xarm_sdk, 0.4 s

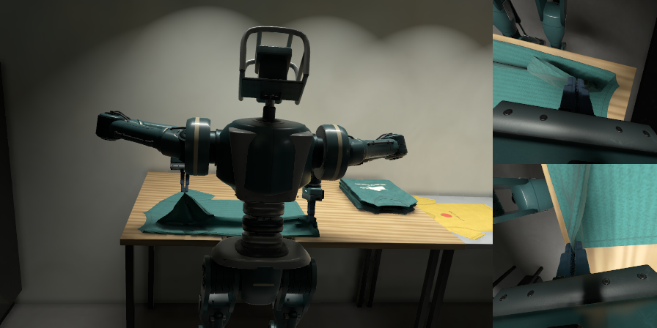R 235 -230 71, -27 -1 -96, 96 3 -27, 4. L 267 258 163, -42 -1 -91, -1 100 0, 3. Base. Camera -1194 193 695, 95 -11 -28, -9 -99 7
right.set_servo_cartesian([234.7, -230.0, 70.8, -164.2, -0.3, 92.0])
right.set_gripper_position(29)
left.set_servo_cartesian([266.5, 257.7, 163.3, -179.8, -24.7, -179.2])
left.set_gripper_position(27)
base.move(0.0, 0.0, 0.0)

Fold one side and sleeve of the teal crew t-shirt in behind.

right.set_servo_cartesian([221.2, -233.1, 80.5, -161.6, -0.1, 92.0])
right.set_gripper_position(11)
left.set_servo_cartesian([227.9, 258.3, 192.0, -180.2, -36.1, -179.2])
left.set_gripper_position(2)
